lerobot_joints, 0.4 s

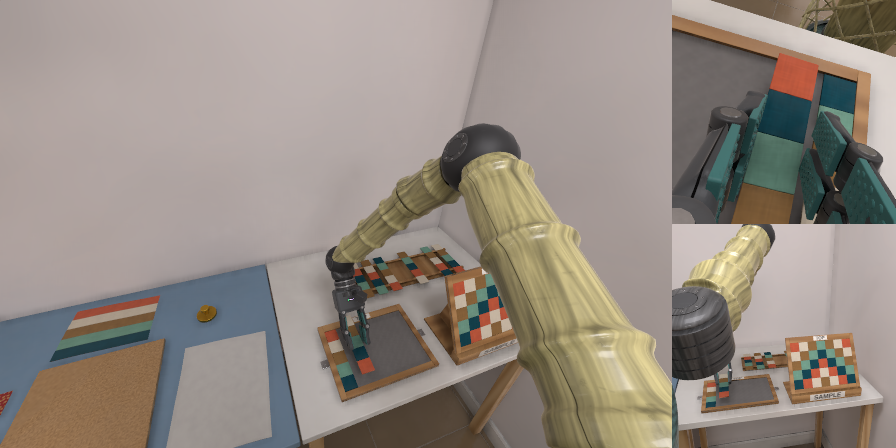R joints 110 5 27 90 -30 -70 22, 628 -83 70, -61 -18 -77, -28 96 -1, 37. Torso joints 735. Base. Camera 139 -3 802, 83 -3 -56, -4 -100 0
{"j1.pos": 110.1, "j2.pos": 5.4, "j3.pos": 27.0, "j4.pos": 90.0, "j5.pos": -29.7, "j6.pos": -70.4, "j7.pos": 21.6, "grip.pos": 33, "t1.pos": 734.6, "forward.pos": 0.0, "left.pos": 0.0, "turn_left.pos": 0.0}

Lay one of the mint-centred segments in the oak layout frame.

{"j1.pos": 109.7, "j2.pos": 5.9, "j3.pos": 27.4, "j4.pos": 90.2, "j5.pos": -30.0, "j6.pos": -69.9, "j7.pos": 21.3, "grip.pos": 28, "t1.pos": 734.7, "forward.pos": 0.0, "left.pos": 0.0, "turn_left.pos": 0.0}
